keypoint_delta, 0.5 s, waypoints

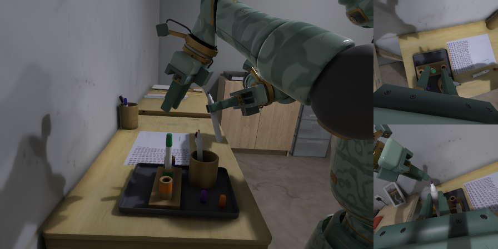R 73 144 566, -93 27 -23, -14 30 94, 14. L -28 127 509, -40 90 18, 42 0 91, 29. Base. Camera 358, 2 32 95, 100 -6 0

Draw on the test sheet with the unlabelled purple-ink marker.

R480511581496522539518537491 L500501501 B500500500
